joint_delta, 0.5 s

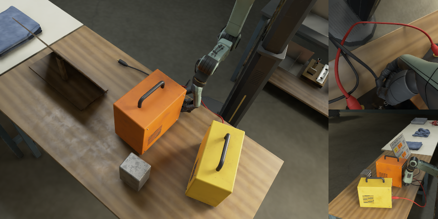R joints -84 -7 120 -5 -94 -106, 182 375 72, 68 32 -66, -71 8 -70, 14, tips 22 51 147, 32 85 150, 9 82 149, -14 52 67. Torso joints 712. Base. Camera 49 1135 1118, 14 -55 -83, -91 -40 12

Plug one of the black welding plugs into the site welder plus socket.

R492486511492516509503t500499500i500501500m500501500r500500500
